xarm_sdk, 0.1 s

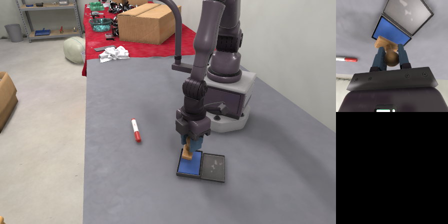R 316 18 791, 0 0 -100, 45 89 0, 29. Camera 817 225 1254, -73 -41 -55, -49 87 0
arm.set_servo_cartesian([316.2, 17.8, 791.4, -180.0, -0.1, 153.2])
arm.set_gripper_position(264)

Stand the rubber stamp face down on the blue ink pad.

arm.set_servo_cartesian([316.2, 17.5, 789.4, -181.4, -0.4, 153.2])
arm.set_gripper_position(0)
